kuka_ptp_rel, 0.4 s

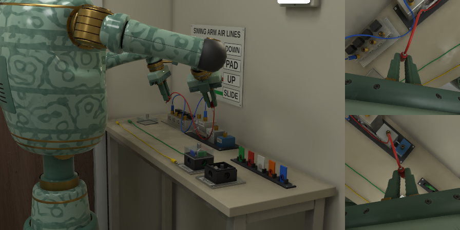R joints 78 38 -86 108 77 -82 49, 519 -119 185, 46 17 -87, 69 -69 22, 11. L joints 49 37 -45 97 82 -106 16, 538 224 151, 32 -11 -94, -81 -55 -21, 11. Torso joints 425. Base. Camera -466 -1481 507, 51 84 -21, 86 -52 1

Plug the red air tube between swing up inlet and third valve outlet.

R: PTP_REL {A1 -3.91, A2 -13.06, A3 1.76, A4 -4.72, A5 -15.22, A6 0.27, A7 17.17}
R: GRIP(0.4)
L: PTP_REL {A1 -6.84, A2 4.62, A3 7.89, A4 0.54, A5 -2.82, A6 15.04, A7 -5.82}
L: GRIP(0.4)
